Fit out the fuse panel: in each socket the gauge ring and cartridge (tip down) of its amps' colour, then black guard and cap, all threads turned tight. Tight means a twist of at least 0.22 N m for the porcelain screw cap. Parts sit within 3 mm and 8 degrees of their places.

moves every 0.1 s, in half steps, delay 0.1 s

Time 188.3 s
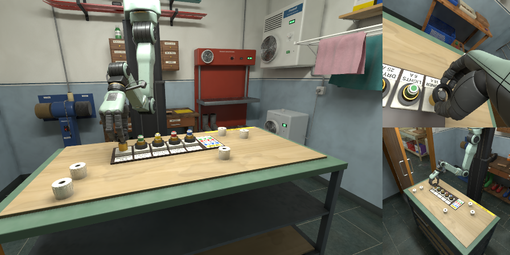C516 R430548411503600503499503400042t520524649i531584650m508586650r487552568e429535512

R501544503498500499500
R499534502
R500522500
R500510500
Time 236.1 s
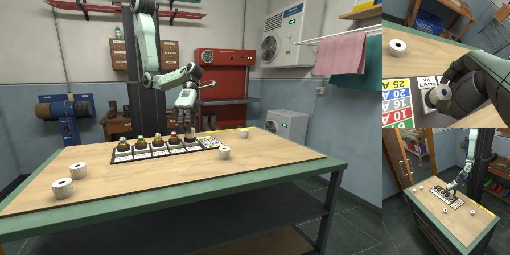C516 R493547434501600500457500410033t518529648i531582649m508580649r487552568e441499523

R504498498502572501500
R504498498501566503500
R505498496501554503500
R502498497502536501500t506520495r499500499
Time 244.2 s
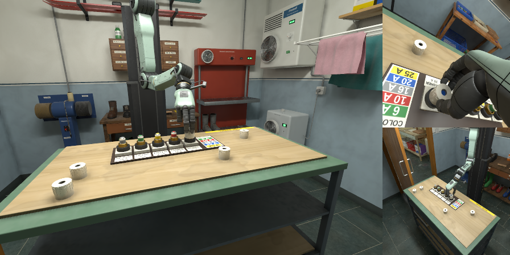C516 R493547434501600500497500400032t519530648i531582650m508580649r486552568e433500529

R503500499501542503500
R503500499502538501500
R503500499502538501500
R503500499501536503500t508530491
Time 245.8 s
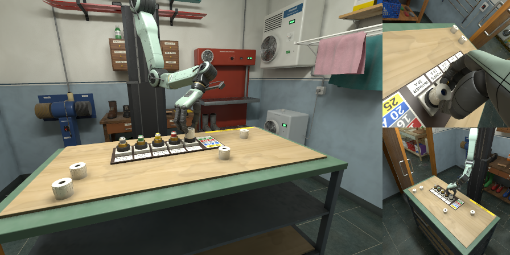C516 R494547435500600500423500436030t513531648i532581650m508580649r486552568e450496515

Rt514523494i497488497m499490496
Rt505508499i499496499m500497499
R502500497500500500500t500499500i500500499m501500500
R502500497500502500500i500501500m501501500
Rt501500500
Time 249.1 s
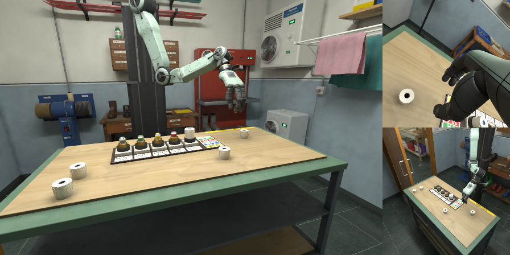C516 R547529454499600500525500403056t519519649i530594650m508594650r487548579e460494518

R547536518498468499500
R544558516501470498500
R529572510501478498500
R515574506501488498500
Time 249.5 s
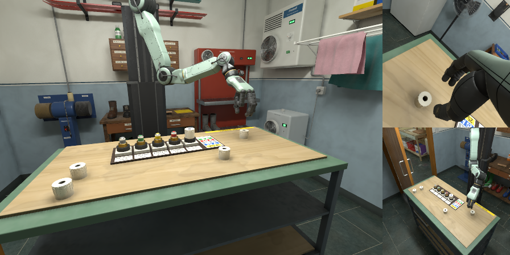C516 R557537458499600500548500412056t519519649i530594650m508594650r487548579e462494518

R505558503
R500536500
R497516501
hold
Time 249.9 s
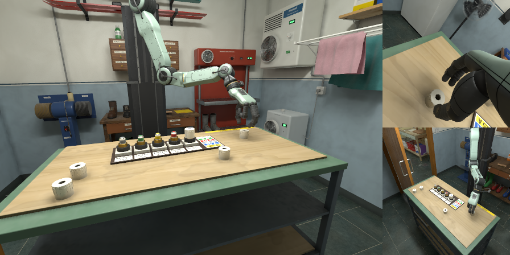C516 R560549459500600500553500415056t519519649i530594650m508594650r487548579e462494518

R498500499
hold
hold
hold
R500510500t500503500i500497500m500497500
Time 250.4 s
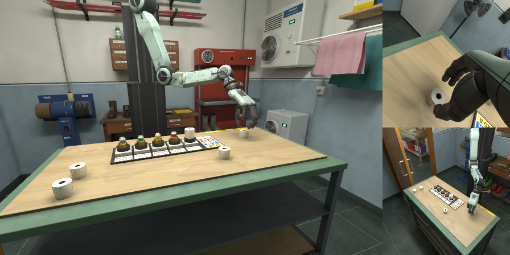C516 R560550459500600500553500415056t519519649i530594650m508594650r487548579e462494518

R500522500t500504500i500499500m500499500
R500528500t501513498i500494499m500495499r500500498
R500530500t500501500i500498500m500498500r500500501
R500524500t500505500i500497500m500496500r500500499
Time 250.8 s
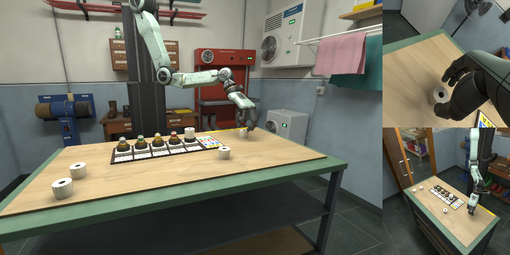C516 R559554459500600500553500415048t520524648i530591650m508592649r487548579e462494518

R500514500t499495501i500501501m500500501r500500501
R500506500
Rt500496500
hold
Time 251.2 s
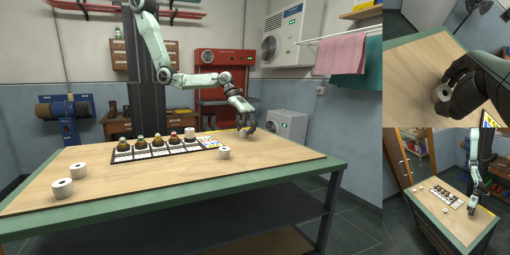C516 R560558459500600500553500415047t519524649i530590650m508589650r487548579e462494518

hold
Rt500502500i500497500m500498500
Rt500505500i500494500m500495500
Rt500505500i500494500m500495500
Rt500505500i500494500m500495500
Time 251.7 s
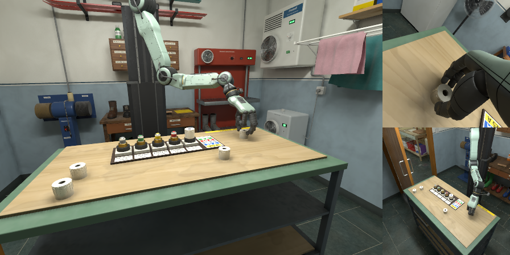C516 R560558459500600500553500415042t520525649i530586650m508586650r487548579e462494518

Rt500504500i500494500m500495500
Rt500499500i500494500m500494500
Rt500503499i500498499m500498499
Rt501511498i500496498m500497498r500501497
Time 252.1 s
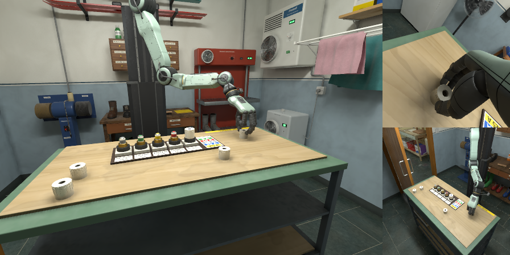C516 R560558459500600500553500415036t519526649i531580651m508582650r487548579e462494518

Rt502520496i499494498m500495497r500500496
Ri499493498m499493497
R500496500t501518496i499491498m499491497r500500497
R500484500r500500497
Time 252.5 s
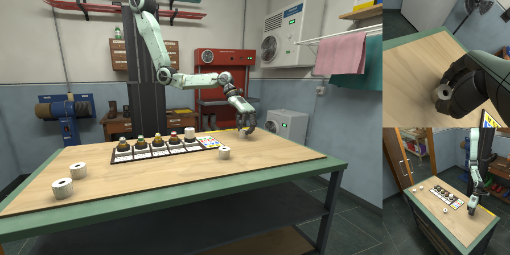C516 R560558459500600500553500415034t520529648i531581650m508583649r487548576e462494518

R496466500r500500497
R488442497500498500500r500500497
R479422492500494500500r500501497
R459420483500486500500
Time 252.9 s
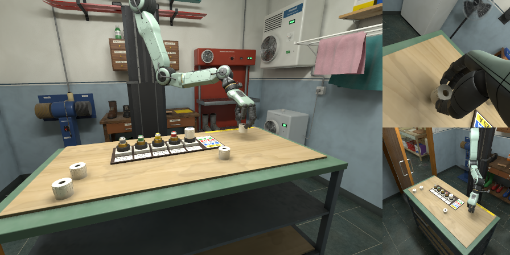C516 R558548459500600500554500416033t519529648i531581650m508582649r487549572e460494519

R440432476500476500500r500501497
R429454475500470500500
R426472473502466501500
R424488472501466503500r499502499
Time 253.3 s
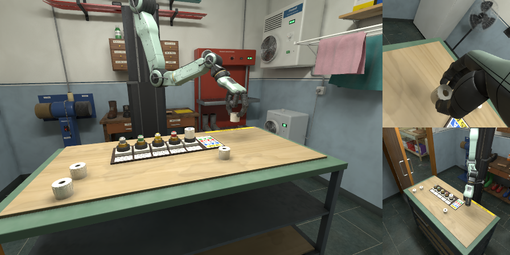C516 R545535454501600500569500427033t519529648i531581650m508582649r487550569e452497519

R425496470499466502500
R424500472500466500500
R424500472500466500500
R424500472500466500500
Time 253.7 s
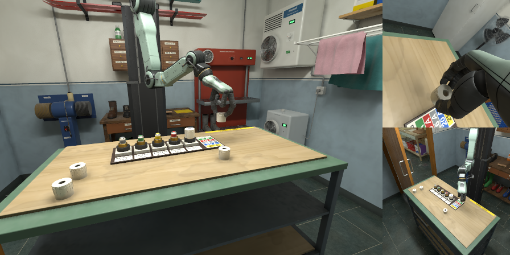C516 R528534448501600500585499448033t519529648i531580650m508582649r486552568e443498520

R424502472502466501500
R424502472501466503500
R425500470499466502500
R425500470501466503500
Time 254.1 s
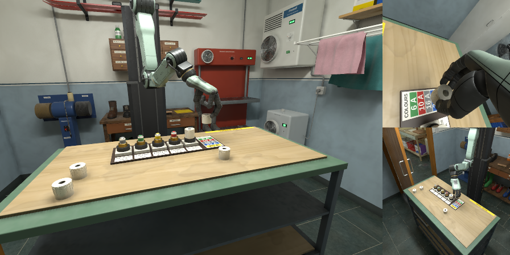C516 R511534441501600500596499472033t519529648i531580650m508582649r486552568e439498518

R424502472501466503500
R419502469501468503500
R412504468501472503500
R414506469501480503500
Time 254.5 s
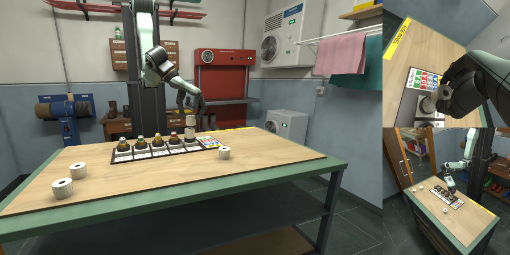C516 R493534435501600500600499497033t519529648i531580650m508582649r486552568e438497512

R424510472501490503500
R447512480
R469512489
R489508496
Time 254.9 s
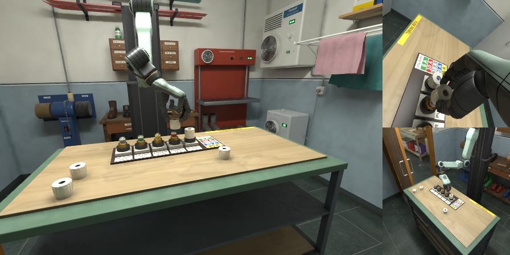C516 R478536430501600500600499504033t519529648i531580650m508582649r486552568e435496507

hold
R501500498
hold
hold
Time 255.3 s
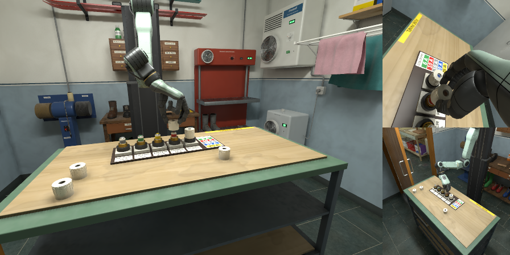C516 R478537429500600500600500504033t519529648i531580650m508582649r486552568e435496506

hold
R501512503
R501526503
R499534502
R500534500
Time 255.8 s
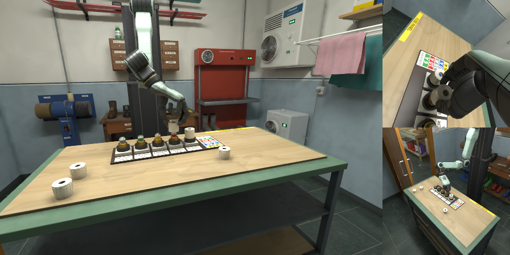C516 R478540429500600500600500504033t519529648i531580650m508582649r486552568e435496507

R500526500
R500516500t503518496i498491498m500492498
hold
R499502502
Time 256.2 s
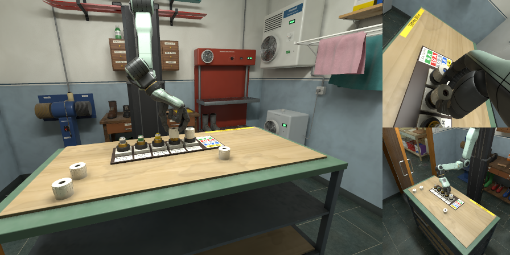C516 R478546429500600500600500504033t519529648i531581650m508583650r486552568e434496507

hold
hold
R499502502500514500500
R499502502500530500500
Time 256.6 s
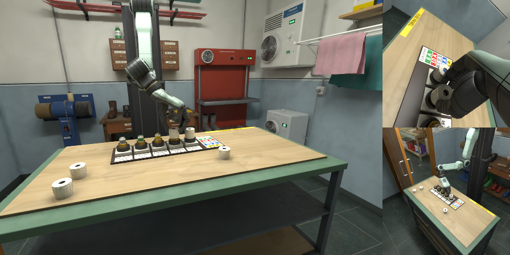C516 R478546429500600500600500503033t520529648i530581650m508583650r486552568e434496507

R499502502500546500500
R500502500500560500500
R498502499500568500500
R497502501500568500500
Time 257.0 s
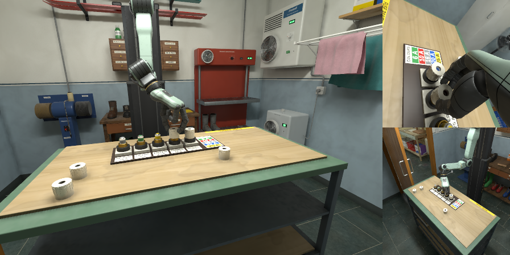C516 R478546429500600500594500465033t520530648i530581650m508583650r486552568e433498517

R499502502498566499500
R499502502497564501500
R497502501499560502500
R497502501500556500500
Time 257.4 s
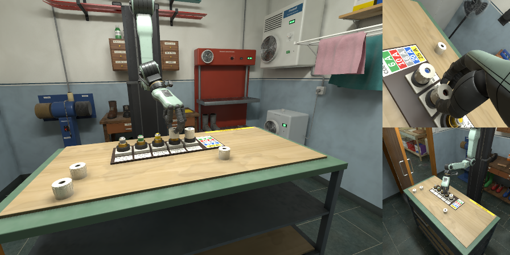C516 R478546429500600500566500425033t520530648i530582650m508583650r486552568e431500530

R497502501500556500500
R499502502500556500500t501516496m500491497
R499502502499554502500
R497502501499556502500
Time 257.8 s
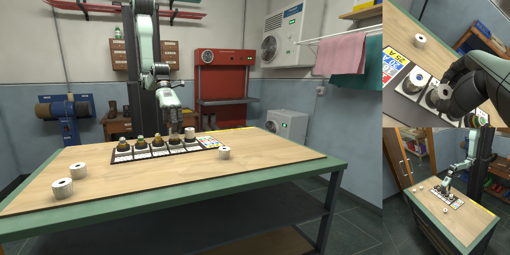C516 R478546429500600500529500404033t520530648i530582650m508583650r486552568e430500534

R497502501500558500500
R499502502500558500500
R499502502500562500500
R497502501502564501500
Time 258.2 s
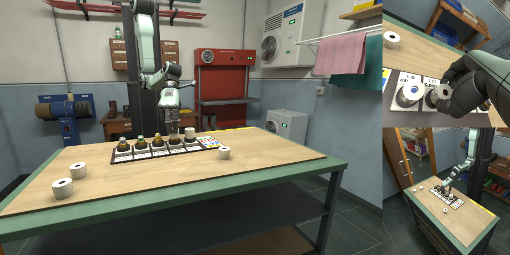C516 R478546429501600500486500401033t520530648i530582650m508583650r486552568e431500532

R499502502501566503500
R499502502501568503500
R499502502502568501500t499517496
R499502502502568501500
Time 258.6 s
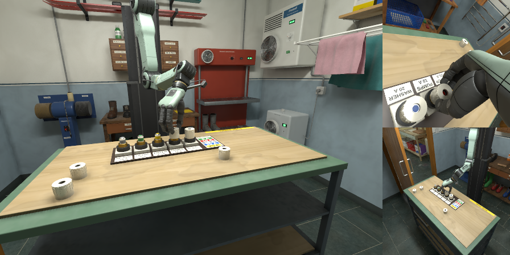C516 R478546429500600499439500421033t521530648i530582650m508583650r486552568e438499524

R499502502502568501500
R499502502502562501500
R499500502502552501500
R499500502503536499500
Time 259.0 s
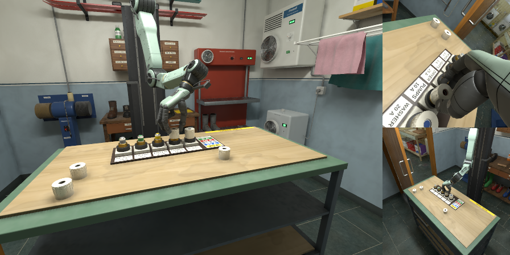C516 R478546429500600499409500459033t520530648i530582650m508583650r486552568e448496512

R499502502503516499500
R499500502500504500500
hold
hold
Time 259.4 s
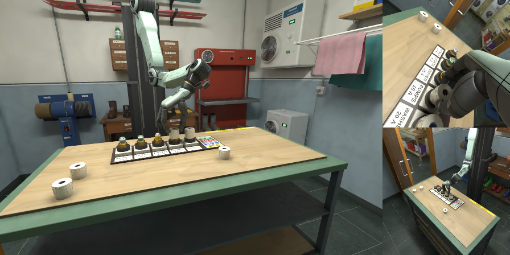C516 R478546429500600499404500471033t520530648i530581650m508583650r486552568e451495508

R500498500500500500500
hold
hold
hold
R499500502501496498500t500512497i499493498m500494498
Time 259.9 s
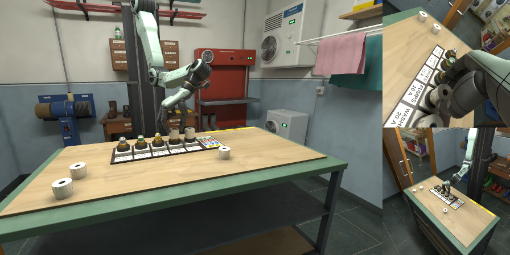C516 R478546428499600499404499472033t520530648i530581650m508583650r486552568e451494508

R500502504501494498500t500503500i500498500m500498500
R500502504501494498500t500499500i500501500m500501500
R501502503500492500500
R500502500500490500500t499499500i499500500m500501500
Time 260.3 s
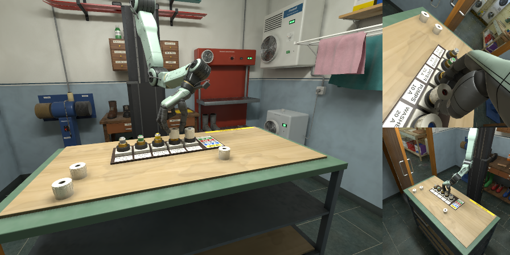C516 R478546429500600500405500469036t521528649i531583650m508584650r486552568e451495508

R500500500500484500500i500501500m500501500
R500500500501462498500t499497500i500503500m500504500
R500500500501440498500t499495500i500507500m500505500r500498504
R500500500500432500500t499496500i500506499r501497507
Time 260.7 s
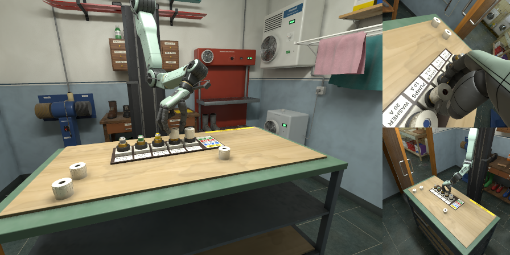C516 R478546429500600501414500449041t520526649i531586650m508587650r486552568e448496512

R500498500498432499500i500503500r501497508
R500498500498430499500i500499500r500499507
R501498498498430499500r500500505
R501500498498432499500
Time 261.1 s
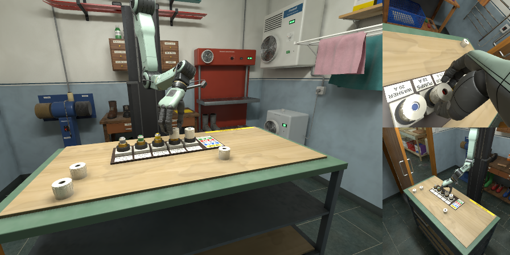C516 R478546429499600501452501413048t519523649i531589650m508589650r487548577e438499523

R500498500498434499500t500501500
R500498500498438499500
R499498497499440497500
R499498497499444497500
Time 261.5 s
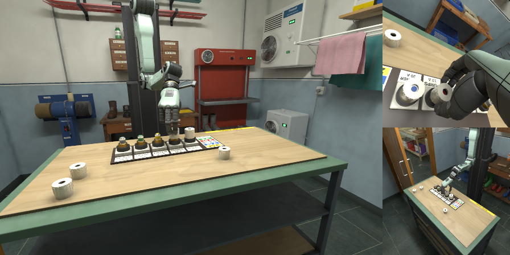C516 R478546429499600501499501400047t519523649i531589650m508589650r487549579e431500532

R500498500498446499500
R500498500498448499500
R499500497499448497500
R499500497501446498500
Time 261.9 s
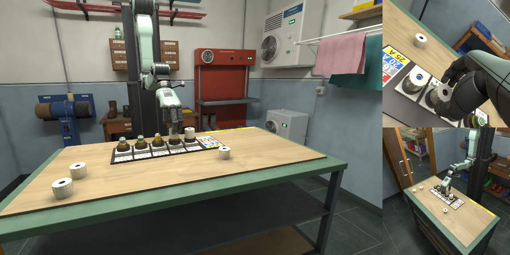C516 R478546429500600500539500408047t519523649i531589650m508589650r487549579e430500534

R498498499500444500500
R500500500500442500500
R500500500500440500500
R500500500500436500500
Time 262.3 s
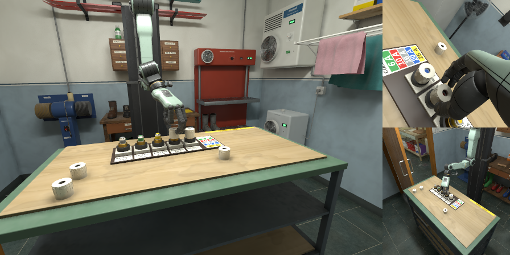C516 R478546429500600500575500434046t519523649i531589650m508589650r487549579e432500529

R498500499500434500500
R499500497502432501500
R499500497502434501500
R500498500502446501500
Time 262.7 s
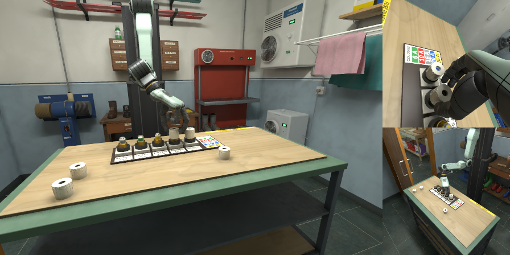C516 R478546429500600499598500479046t519523649i531589650m508589650r487549579e433498516

R500498500502460501500
R500500500502478501500
hold
hold
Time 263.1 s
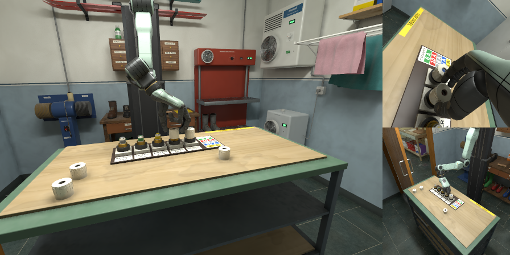C516 R478546429500600500600500504046t519523649i531589650m508589650r487549579e435496507

hold
R500500500500502500500t500502500i500497500m500497500
R500500500500504500500t500505500i500494500m500494500
R500500500500504500500t500505500i500494500
R500500500500504500500t500505500i500494500m500494500
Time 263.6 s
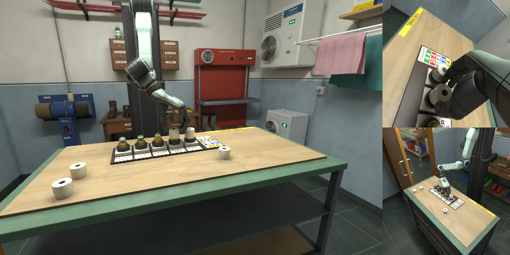C516 R478546429500600500600500503042t520525649i531586650m508587650r487549579e435496507

R499500502500504500500t500499500i500499500m500494500
R499500502500506500500t500499500m500494500
R500500500500514500500t500505499i500496499m500498499
R500500500500522500500t501513497i499492498m500495497r500500498
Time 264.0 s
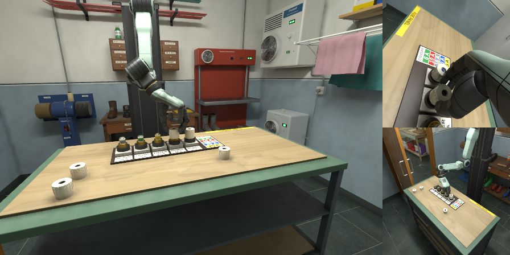C516 R478546429500600500600500499037t519526649i531583651m508581651r487549579e434497508

R499500502500542500500t502520495i499489497m499492496r500500496
R499500502498560499500t502515497i499492498m499493497
R500500500498566499500r500500497
R500500500500566500500t502516497i499491498m500492498r500500497
